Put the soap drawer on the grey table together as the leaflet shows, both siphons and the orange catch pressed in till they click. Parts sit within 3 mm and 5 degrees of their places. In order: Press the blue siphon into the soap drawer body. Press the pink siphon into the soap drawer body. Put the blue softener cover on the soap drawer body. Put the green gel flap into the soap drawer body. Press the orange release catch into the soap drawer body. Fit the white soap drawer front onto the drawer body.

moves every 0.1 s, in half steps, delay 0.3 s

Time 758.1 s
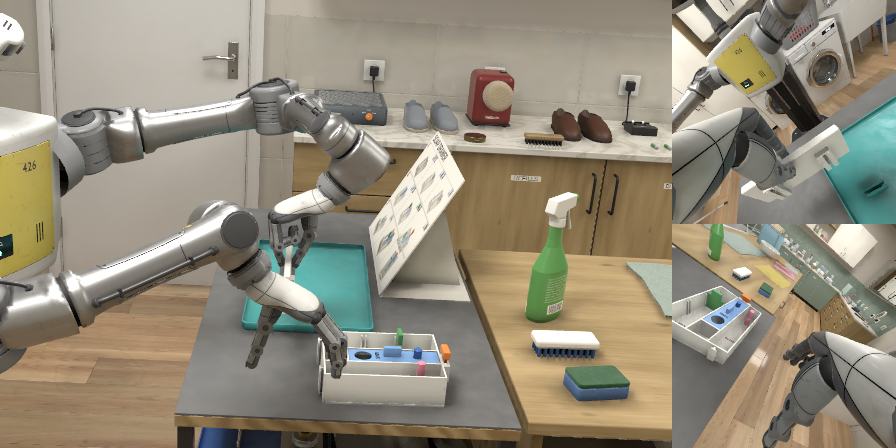C519 R493655543502600500600498496104t509490633i525612635m507613635r489613631e396623495 L487649623494600500600506501001t517462634i517439636m507451568r489453560e474595694

L535514408t501486495
L527522424t501486495
L517526448500498498500t501487495
L508524475t501487496
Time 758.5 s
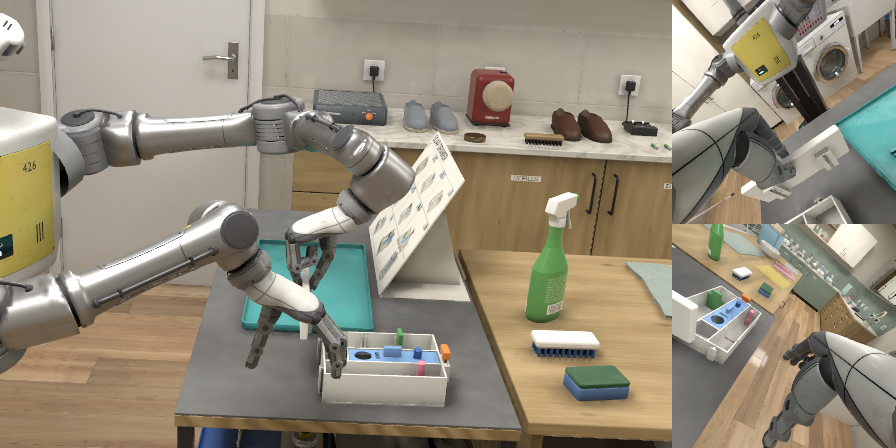C519 R493655543502600500600498496104t509490633i525612635m507613635r489613631e396623495 L496650601493600500600507503001t517462635i517439636m507451568r489453560e476598669

L503518495t501487496
Lt501486496
L497500503499500498500t501486496
Lt501486496
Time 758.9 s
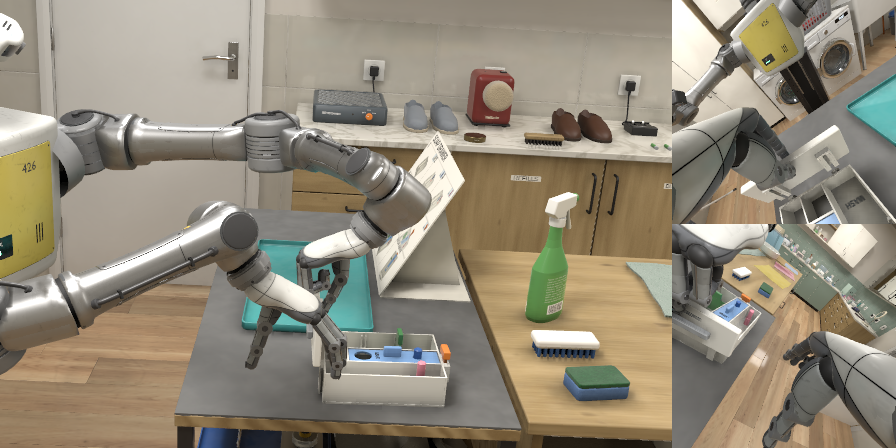C519 R493656543502600500600498496104t509490633i525612635m507613635r489613631e396623495 L500654589493600501600507504001t517462634i517439636m507451568r489453560e474602652

Lt501486496
Lt501486495
Lt501486495
Lt501486495
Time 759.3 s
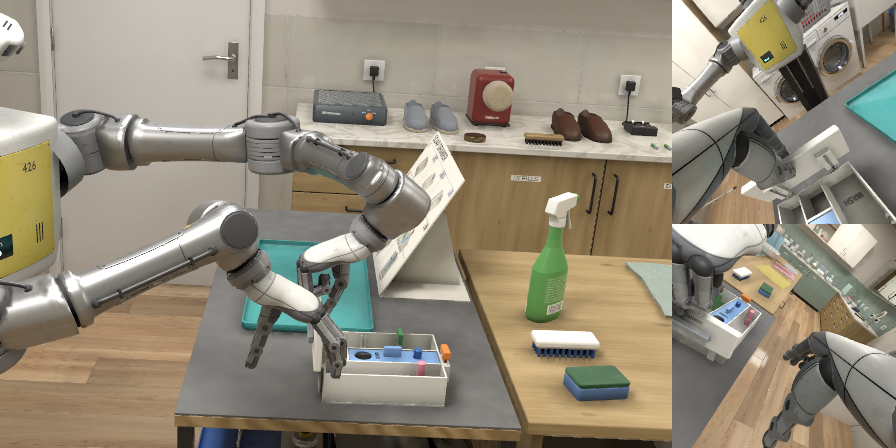C519 R492655543502600500600498496104t509490633i525612635m507613635r489613631e396623495 L500656589494600500600506504001t517462635i517439636m507451568r489453560e475602653

Lt501487496
Lt500487496i502514495
Lt500487496
L497498503t501486496
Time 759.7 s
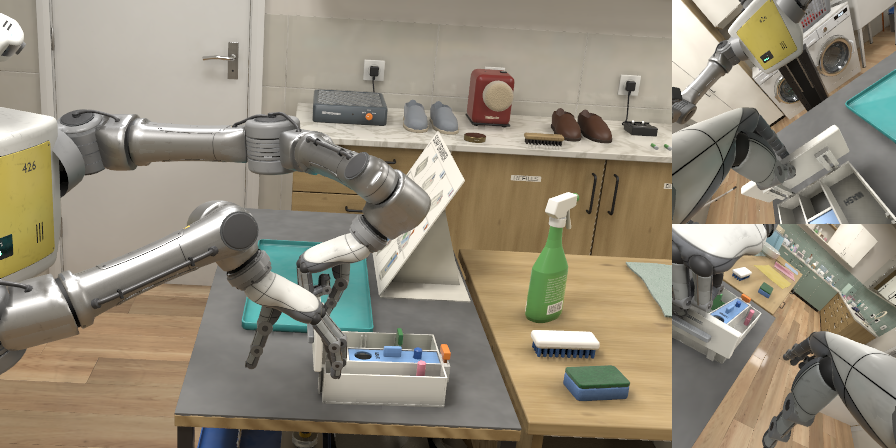C519 R492655543502600500600498496104t509490633i525612635m507613635r489613631e396623495 L500656589495600500600505504001t517462634i517439636m507451568r489453560e475602653

L497498505t500486496
Lt500486495
Lt500486495
Lt500486495
Lt500487496
L494502499502500500500t500487496
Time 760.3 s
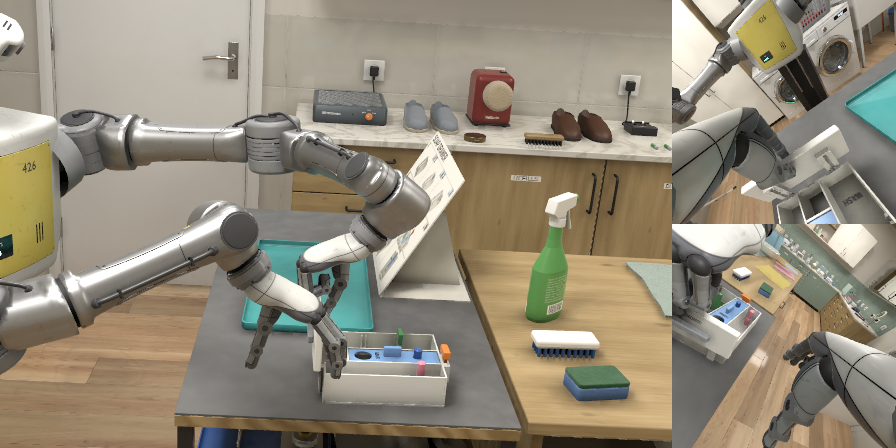C519 R493655543502600500600498496104t509490633i525612635m507613635r489613631e396623495 L500656589495600500600505504001t516462635i517439636m507451568r489453560e475602654

L490506498504502501500t500487496
L492508498t500486496
L496508501t500486495
Lt500486495
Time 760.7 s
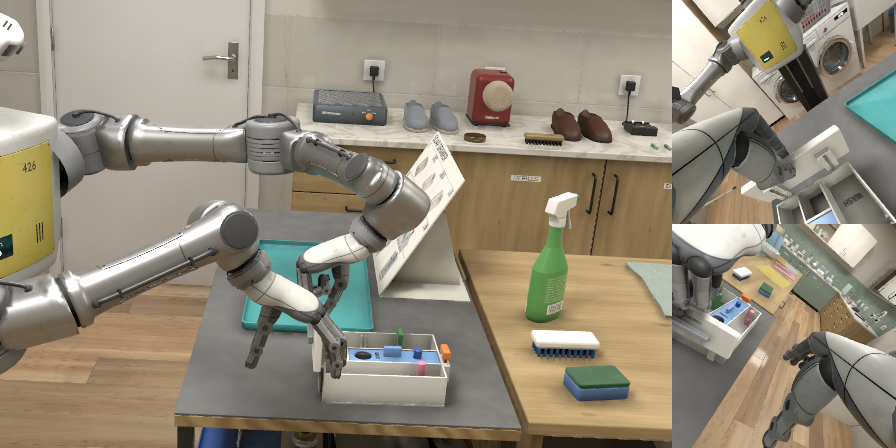C519 R492655543502600500600498496104t509490633i525612635m507613635r489613631e396623495 L500656589494600501600506504001t517462634i517439636m507451568r489453560e475602653

L500502502t500486495
L501498502t500487496
L501498502t500487496
L500500502t500486496
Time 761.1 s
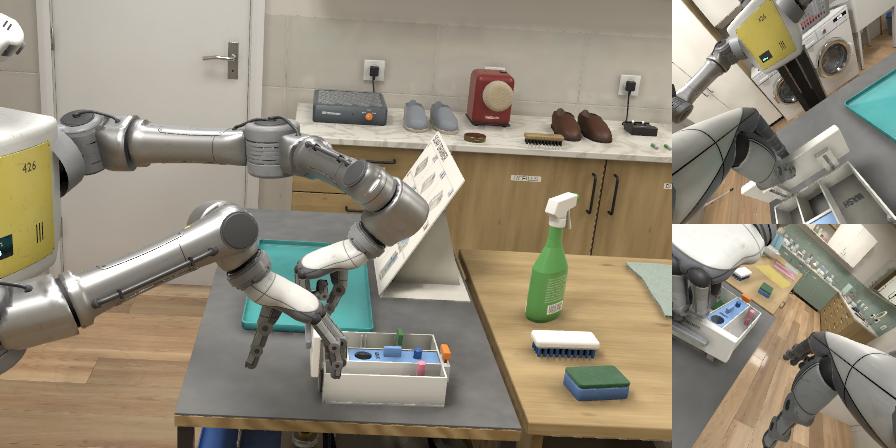C519 R493655543502600500600498496104t509490633i525612635m507613635r489613631e396623495 L500658589494600502600506503001t517462634i517439636m507451568r489453560e475604652

Lt500486496
L495504503t500486495
L495506503t500486495
Lt500486495
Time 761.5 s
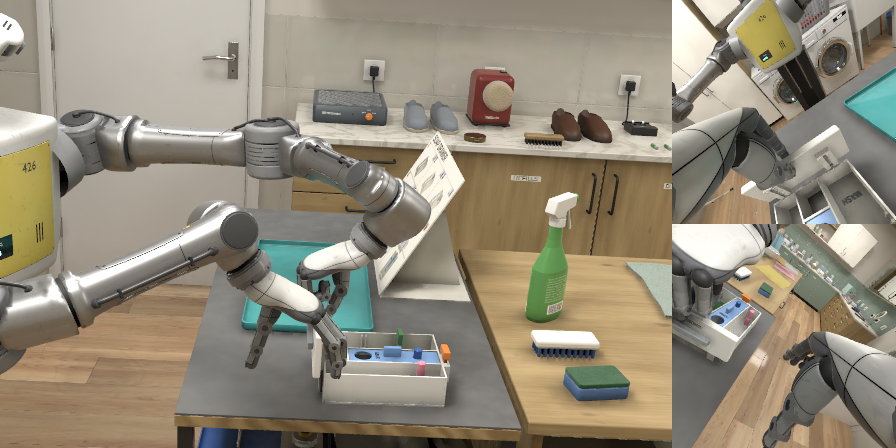C519 R492655543502600500600498496104t509490633i525612635m507613635r489613631e396623495 L500658589494600502600506503001t516462634i517439636m507451568r489453560e474604651

Lt500487496
Lt500487496
Lt500486496
L496498501t500486496
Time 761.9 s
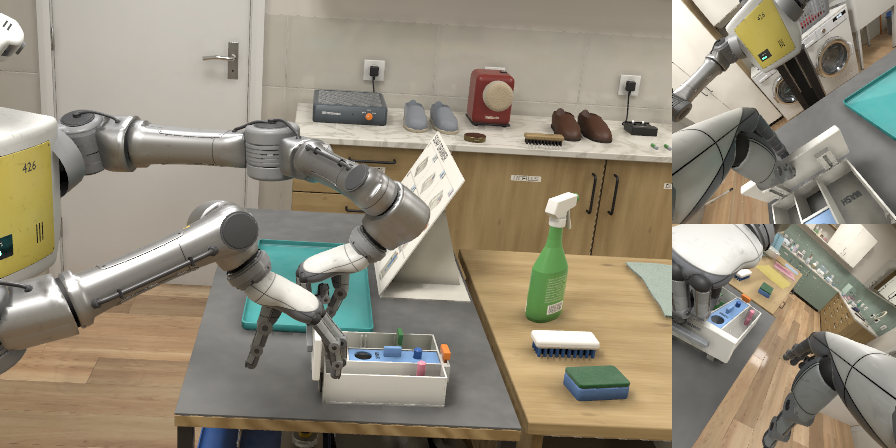C519 R493655543502600500600498496104t509490633i525612635m507613635r489613631e396623495 L500660589494600502600506503001t517462634i517439636m507451568r489453560e475605651

L496508501t500486495
L498518501t500486495
L498528501t500486495e498514483
L498534501t500487496
L496534501502500500500t500487496
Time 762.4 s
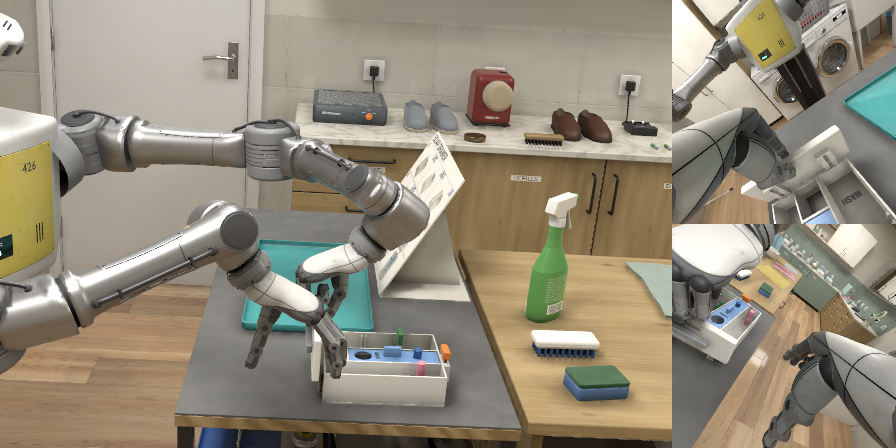C519 R492655543502600500600498496104t509490633i525612635m507613635r489613631e396623495 L500660589494600502600506503001t516462635i517439636m507451568r489453560e475605652

L496532501t500486496
L498524500t500486496
L498514501t500486495
Lt500486495
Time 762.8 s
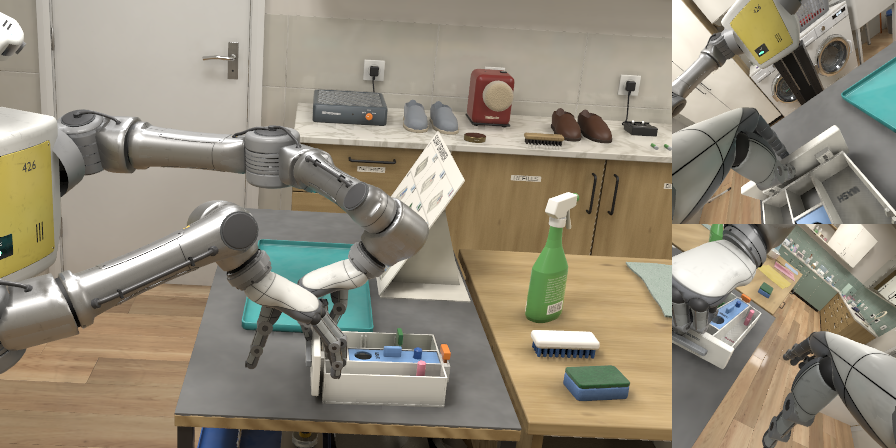C519 R492655543502600500600498496104t509490633i525612635m507613635r489613631e396623495 L500667589494600502600506503001t516462634i517439636m507451568r489453560e475608650

Lt500487496
Lt500487496
Lt500487496
L498500501t500490497i502510496
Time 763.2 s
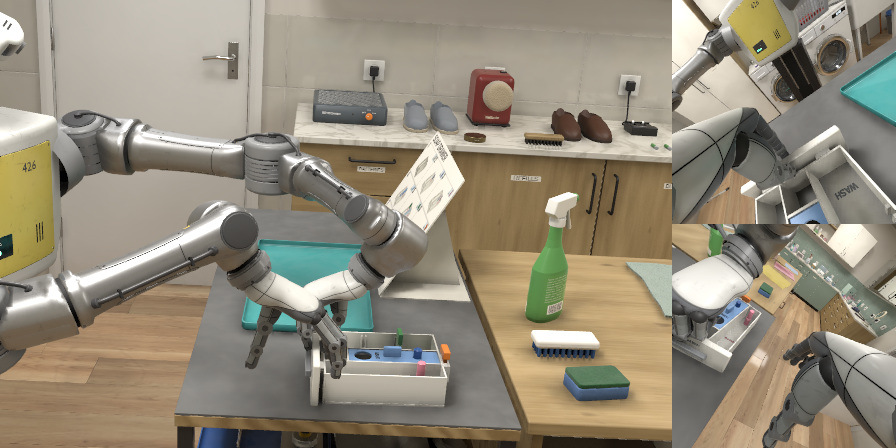C519 R492655543502600500600498496104t509490633i525612635m507613635r489613631e396623495 L500671588494600503600506503001t517462634i517439636m507451568r489453560e474611650

Lt500497499i501504499
Lt500501500i500499500
hold
Lt500502500
Li500500499
Lt499504500i499498499
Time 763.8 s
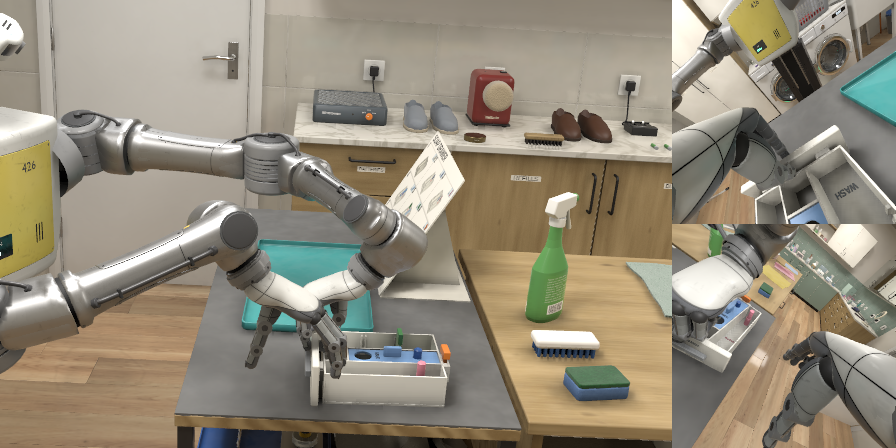C519 R492655543502600500600498496104t509490633i525612635m507613635r489613631e396623495 L500671588494600503600506503002t516462634i517437636m507451568r489453560e474611650

Lt499507500i499494499m500501503r500501503
Lt499508501m500501504r500503507
Li500497500m500502508r500503507
Lt500499500m500501504r500502507
Lm500502505
